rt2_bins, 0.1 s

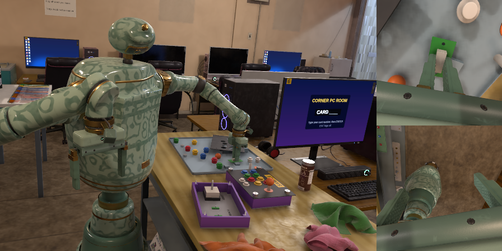R 274 -436 1111, 0 1 -100, -40 -92 -1, 110. L 380 512 871, 0 0 -100, 74 -67 0, 13. Base. Camera 742 -1028 1463, -37 89 -27, 91 40 7

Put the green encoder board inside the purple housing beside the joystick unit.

0 128 128 128 128 128 128 0 128 128 138 128 128 128 255 128 128 128
